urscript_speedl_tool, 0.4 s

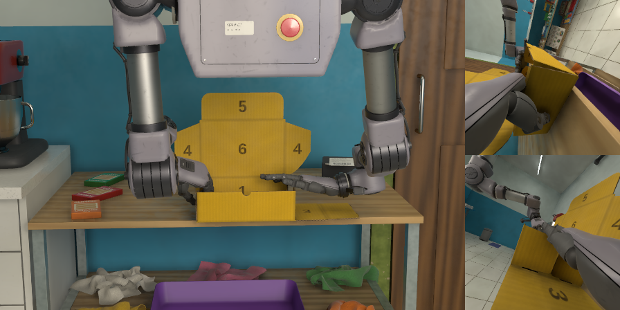R 142 474 1772, -67 72 -15, -74 -65 16, 29, tips 56 104 74, 30 143 97, 5 154 102, -20 145 97, -44 121 86. L -92 456 1794, 10 80 59, -99 10 4, 3, tips 15 -35 123, 21 -54 123, 5 -53 125, -12 -56 120, -30 -55 110. Base. Camera 1309, 0 18 98, 100 1 0

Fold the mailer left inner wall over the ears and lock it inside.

speedl(in_tool([0.000, 0.000, 0.000, 0.00, 0.00, 0.00]), a=5) # right
rq_move(177) # right
set_thumb([0.000, 0.000, 0.000]) # right
set_index([0.000, 0.000, 0.000]) # right
set_middle([0.000, 0.000, 0.000]) # right
set_ring([0.000, 0.000, 0.000]) # right
set_little([-0.001, 0.002, 0.001]) # right
speedl(in_tool([0.000, 0.001, 0.006, -0.02, 0.00, 0.00]), a=5) # left
rq_move(255) # left
set_thumb([-0.014, 0.084, 0.039]) # left
set_index([0.002, -0.033, 0.014]) # left
set_middle([0.000, -0.038, 0.018]) # left
set_ring([0.001, -0.003, 0.001]) # left
set_little([-0.001, -0.014, 0.004]) # left
set_base([0.000, 0.000, 0.000])
